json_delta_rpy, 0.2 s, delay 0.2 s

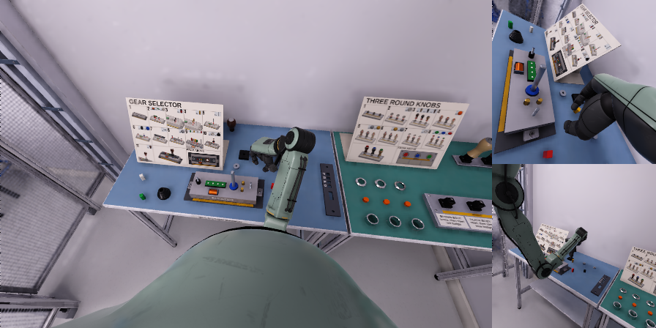R 580 0 973, 0 0 -100, 64 76 0, 15, tips 20 32 148, 20 80 150, 8 52 89, -14 48 80. Base. Camera 102 8 1647, 58 6 -81, 11 -99 0

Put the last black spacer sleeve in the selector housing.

{"arm": {"position": {"x": 9.4, "y": -29.9, "z": -8.2}, "rotation": {"roll": 3.2, "pitch": 1.5, "yaw": -9.1}, "grip": 0.16}}
